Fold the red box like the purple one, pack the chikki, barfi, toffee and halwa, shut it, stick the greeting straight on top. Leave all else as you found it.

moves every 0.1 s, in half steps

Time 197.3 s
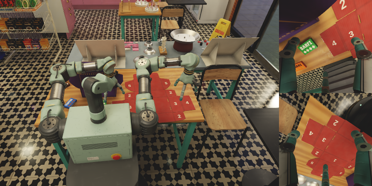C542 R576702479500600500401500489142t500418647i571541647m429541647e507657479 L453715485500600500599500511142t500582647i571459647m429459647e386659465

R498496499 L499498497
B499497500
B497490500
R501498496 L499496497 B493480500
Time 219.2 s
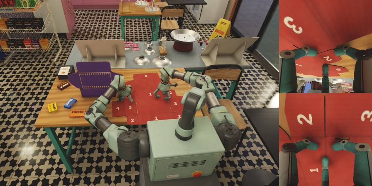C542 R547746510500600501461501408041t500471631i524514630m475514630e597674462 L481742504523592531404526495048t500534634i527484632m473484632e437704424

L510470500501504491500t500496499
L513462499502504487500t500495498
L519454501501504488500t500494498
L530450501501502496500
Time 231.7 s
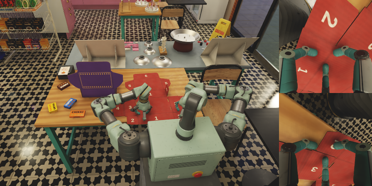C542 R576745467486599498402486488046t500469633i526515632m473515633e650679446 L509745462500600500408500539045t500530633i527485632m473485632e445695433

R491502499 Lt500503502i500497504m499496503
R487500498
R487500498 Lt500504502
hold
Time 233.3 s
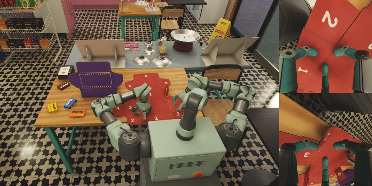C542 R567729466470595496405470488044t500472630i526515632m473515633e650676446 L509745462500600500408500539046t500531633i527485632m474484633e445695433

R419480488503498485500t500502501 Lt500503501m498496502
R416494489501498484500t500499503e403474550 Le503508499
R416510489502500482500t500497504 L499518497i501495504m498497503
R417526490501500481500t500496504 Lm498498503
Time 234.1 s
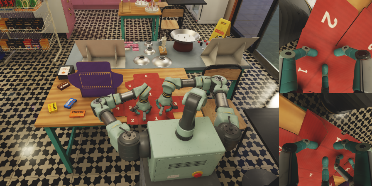C542 R540735462491600498401491487046t500469634i526515632m473515633e615673460 L508745462501600500408501539047t500532632i526484632m473483632e445695433

R479546498t500499500 Lm497499503
R489534498501500498500 Lm497500503
R494520498
R498506499 Lt500501502
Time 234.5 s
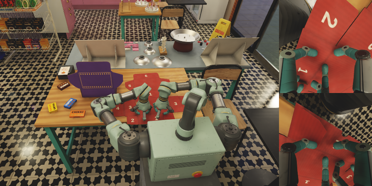C542 R537742462494600499401493487047t500468633i526515632m473515633e611676461 L508745462501600500408500539047t500532633i526485632m473483632e445695433

R506484499 Lm497500503
R514458500 Lt500500502
R534436504499500504500t500501500 Li503495504m497501503
R554428505500500507500t500501500 L499516497t500500502i503495504
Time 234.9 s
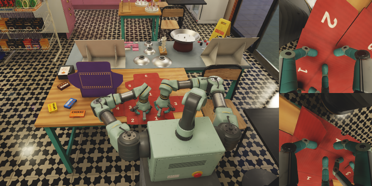C542 R539736462493600499401493487046t500468634i526515632m473515633e613673460 L508745462501600500408500539047t500531633i526484632m473483633e445695433

R558420508500496507500 L495492497500496500500
R546412507501488503500t500501499 L485462494498488499500t500500502m497502503
R532422507502468497500 L455442489497470493500t500500501
R524442507503444492500 L420438482497450486500t500500499i500501499m501501499
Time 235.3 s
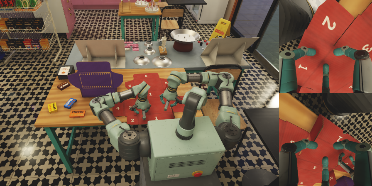C542 R548722464490600499403490479046t500469633i526515632m473515633e623663458 L506740461502600500405502532051t500531635i529480636m470484635e442692432

R519472508505426489500 L396466475498436482500t500500498i498504497m503500497
R515494510505420489500 L390498474498430482500i498504497
R510534510505430489500 L417526480497446486500t500500499
R509570508504444491500 L452542489498468492500
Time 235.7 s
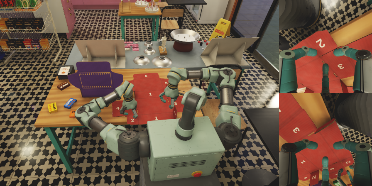C542 R551720466498600499422498438045t500469633i526515632m473515633e622657457 L487738457513599501401513492047t500531633i527484633m473485633e426697416

R507604504503466495500 L483536496
R506616502501484498500
R504600498
R502572497 L502498497
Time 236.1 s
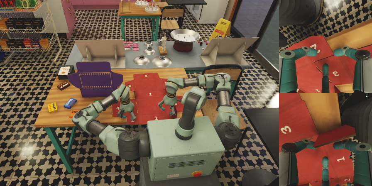C542 R552740467500600499432500426045t500469633i526515632m473515633e621668459 L485743457514599502402514487047t500531632i527484633m473485633e424700413

R501546498502500501500
R501534498
R501522498
hold
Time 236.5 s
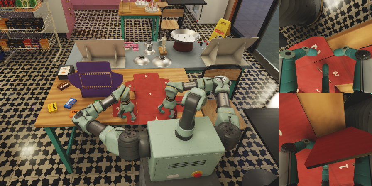C542 R552745467500600500432500426045t500469632i527515631m473515631e621672459 L485743456514599502402514488047t500531632i527484633m473485633e424700413

hold
hold
Rt500499502i500501503
R502516497m499501503 L502498501
L502500504
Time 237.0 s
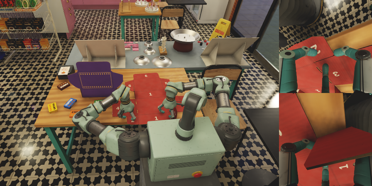C542 R552745467500600500432500427046t500469631i527515631m473515631e621672459 L485743457514599502402514488047t500531632i527484633m473485633e424700413

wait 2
Rt500499503i501501504
Rm499502504
hold
L501500498
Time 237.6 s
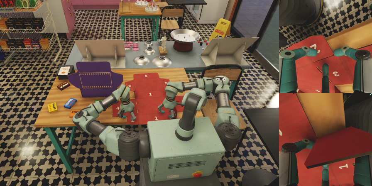C542 R552745467500600501432500427045t500469632i527515632m474515632e621672459 L485743457514599502402514488047t500531632i527484633m473485633e424700413

L501508496
Ri501502504m498502503 L501512496
L502510497
L503504499
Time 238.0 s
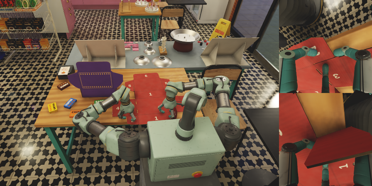C542 R552745467500600500432500427045t500469633i527515632m474515632e621672459 L485745456514599502402514488047t500531632i527484633m473485633e424701413

Lt500500501
R500498500500500500500t500498502m498503503 L500498500
Lt500500501
R500500500i502503503
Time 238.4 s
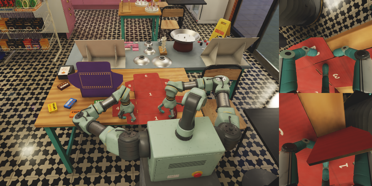C542 R552745467500600500432500427047t500468634i527516634m473517634e620672459 L485745457514599502402514488046t500530632i527484633m473485633e424701413

Rt500500499
Rm498501501
R502504497i501502501
R502512497t500501499 L504500498
R503520495m498500500 L507502500
R503520495i501502501 L512502501
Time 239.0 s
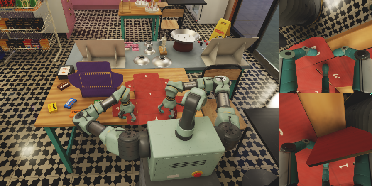C542 R552745467499600500432500426047t500469633i527515633m473516633e621672459 L486745457514599502402514488046t500531632i527484633m473485633e424701413

Ri501502502m498500501 L513502502t500501501
L513500502
L510500500
Rm499500502 L507496500501500496500
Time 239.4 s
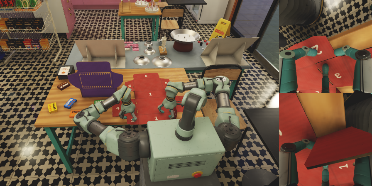C542 R552745467499600501432500426047t500469632i527515632m472516632e621672459 L487745457513599502402514487048t500533633i527484633m473485633e425701414

Rt500500501 L507490500501500491500
L506484499502500482500t500497500
Ri501503504m500500503 L506476499504502476500
L506468499504502473500t500495498
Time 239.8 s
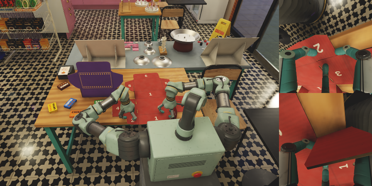C542 R552745467499600500432500426047t500469632i527515632m472516632e621672459 L487742457522598503403522487049t500535635i527484633m473485633e423703411

R504516498498500499500t500500502 L507462500504500473500t500494497
L516456501501500481500t500493497
L525452502
Ri501503504 L539448503500502500500t500492498
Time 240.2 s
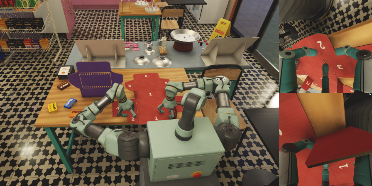C542 R552745467499600500432500426046t500469632i527515632m473516632e621672459 L489735457533594504407534488049t500535634i527484633m473485633e422702409

Rt500499501 L553450504500500507500
Rm500499503 L568458507499500512500t500492499
Ri501504504 L578470509498500513500
L585486510497502515500t500497502
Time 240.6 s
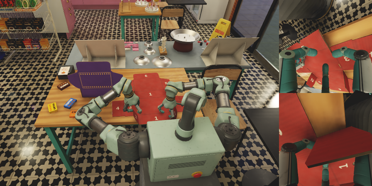C542 R552745467499600500432499426046t500469633i527515632m473516633e621672459 L498727458527596504405527487043t500526630i527484633m473485633e429697420

L587500511497502515500t500501504
L585516510498500518500t500504504
Rt500498501 L583530510498500518500t500506504
L576544508498500518500t500506504
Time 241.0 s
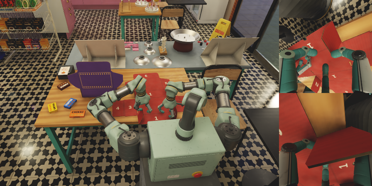C542 R552745467499600500433499426046t500469633i527515632m473516633e621672459 L513728460516599502402516488043t500526632i527484633m473485633e443694432

L568554507499500516500t500505502
L550556505500500514500t500503501e552506526
L535554502t500503501
L521542502499500504500t500502500
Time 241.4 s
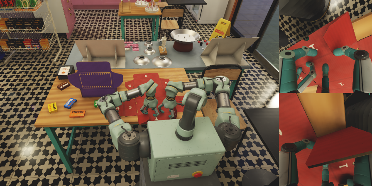C542 R552745467499600500433499426046t500469632i527515632m473516633e621672459 L522737461508600501401508488047t500531634i527484633m473485633e454695438

L512532501
L506516502
Ri501505503 L503504499
Rm501499502 L494480498
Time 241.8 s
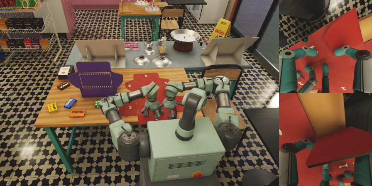C542 R552745467499600500433499426046t500469633i527515632m473516633e621672459 L524742461506600501401506487048t500533633i527484633m473485633e456697438

Ri501505504 L482454498501500498500t500499502
Rt500498502 L460432495502500494500t500499501
R505512496 L443424491501500491500t500499500
R505478496 L445408482501502481500t500499499
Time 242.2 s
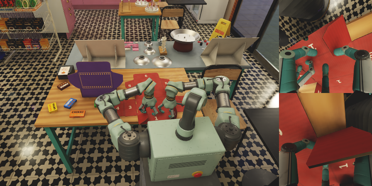C542 R552745467499600500433499426046t500469633i527516633m473516633e621672459 L518732461509600501401509487047t500532634i527484633m473485633e449691437

R502438497 L458392469501504470500
R498394499t500500501i502503502m500499500 L477406448503508446500t500499499
R488372504501498498500t500501499i500498498m500500499 L491434428503512427500t500500499
R460398524501488498500i499496497m500501498 L498464417503512413500
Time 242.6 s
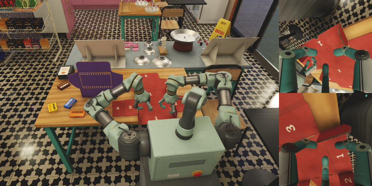C542 R552730468500600500433500426048t500468634i528519636m474515634e621662458 L514716453538593502408538492046t500531633i527484633m473485633e435695426

R426442549500480500500t500501498 L503482417503512410500
R404494567500474500500 L504520426504512416500e452644349
R395524576500472500500i500499499 L505554438503510427500e456614340
R393540575500470500500 L505572457501506452500e468576372
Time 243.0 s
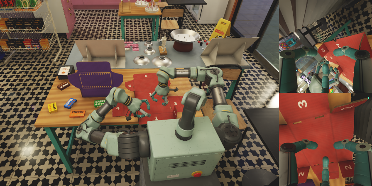C542 R536725478500600499444500417046t500469632i527516633m474516633e604659460 L515717439579562500438579500047t500531633i527484633m473485633e426720401

R397546573502472501500 L505568479501502477500e486544421
R407564565502474501500 L504546493500502493500
R424580555503478502500
R452578535502486501500
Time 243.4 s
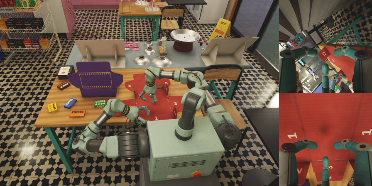C542 R518736490500600499458499409046t500469632i527515633m474516633e581667459 L516726437585553499447585501047t500531633i527484633m473485633e424725390

R480564515
R498546503
R504534498
R502520497 L502498497
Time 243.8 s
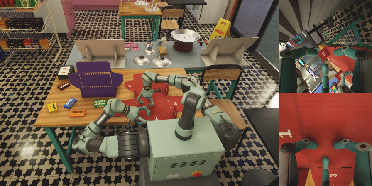C542 R515745493500600500461500408046t500469632i527515632m474516632e576673459 L516726437585553499447585501047t500531633i527484633m473485633e424725390

hold
Rt500500501m499500501
Rm499500502
Rt500500502i499501502
L501498503
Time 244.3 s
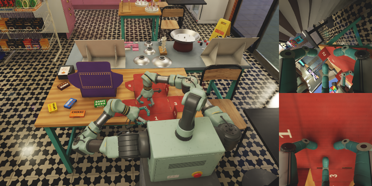C542 R515745493500600500461500408046t500469632i527515631m474516631e576674459 L516726437585553499447585501047t500531633i527484633m473485633e424725390

Ri499501503 L500500514
Rm499500503 L499500526
Rt500500502 L499496530
L500486529
